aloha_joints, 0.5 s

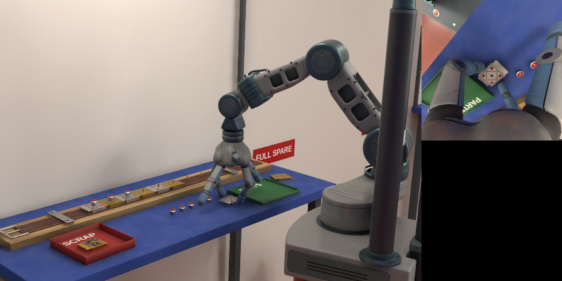R joints 104 -109 33 94 0 53 18, 439 -125 23, 0 0 -100, 97 -23 0, 48, tips 0 -33 158, 124 0 138, 0 33 158, -124 0 138. Torso joints 554. Base. Camera -378 1567 703, 45 -85 -27, -88 -47 2
[1.819, -1.903, 0.571, 1.643, -0.003, 0.931, 0.320, 0.30, 0.000, -0.033, 0.158, 0.124, 0.000, 0.138, 0.000, 0.033, 0.158, -0.124, 0.000, 0.138, 0.554, 0.000, 0.000, 0.000]

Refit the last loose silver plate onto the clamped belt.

[1.814, -1.899, 0.587, 1.648, -0.002, 0.914, 0.321, 0.15, 0.000, -0.024, 0.155, 0.123, 0.000, 0.139, 0.000, 0.022, 0.155, -0.123, 0.000, 0.139, 0.554, 0.000, 0.000, 0.000]
